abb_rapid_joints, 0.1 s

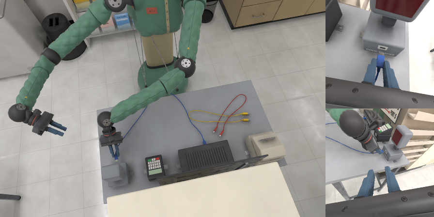R joints 33 63 -8 84 -67 80 -85, 804 -623 1070, 43 75 -49, 88 -23 42, 25. L joints 79 -16 -88 55 -145 74 78, 931 -406 915, 70 -1 -71, 0 -100 1, 16. Torso joints 642. Base. Camera 1260 -153 2096, -42 4 -91, 19 98 -5
T_ROB_R: MoveAbsJ [33.4,62.9,-8.1,83.9,-66.6,79.5,-84.7], vmax, fine, tool0;
T_ROB_R: g_MoveTo 24.9;
T_ROB_L: MoveAbsJ [79.4,-15.6,-88.1,54.7,-144.6,73.9,77.7], vmax, fine, tool0;
T_ROB_L: g_MoveTo 15.9;
Set_torso [642.4];
Set_base [0.0,0.0,0.0];

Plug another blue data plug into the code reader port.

T_ROB_R: MoveAbsJ [33.4,62.8,-7.8,84.0,-66.9,79.7,-84.7], vmax, fine, tool0;
T_ROB_L: MoveAbsJ [79.7,-15.8,-89.2,54.1,-144.4,73.6,78.3], vmax, fine, tool0;
T_ROB_L: g_MoveTo 0.0;
